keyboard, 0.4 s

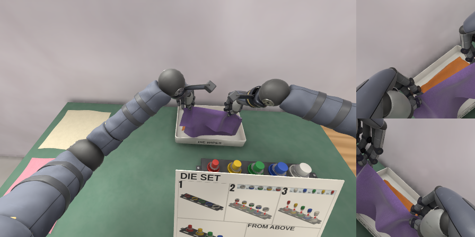R 205 462 441, -11 99 1, -17 -3 98, 0, tips 15 45 122, 23 55 126, 4 52 124, -13 49 122, -27 50 109. L 45 443 455, 14 99 -1, -21 2 -98, 0, tips 16 -49 121, 25 -57 126, 4 -55 124, -11 -47 120, -27 -52 110. Base. Head 0 48. Camera 662, 0 74 67, 100 0 0

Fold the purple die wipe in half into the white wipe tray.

R> d5 f26 L> d6 f26
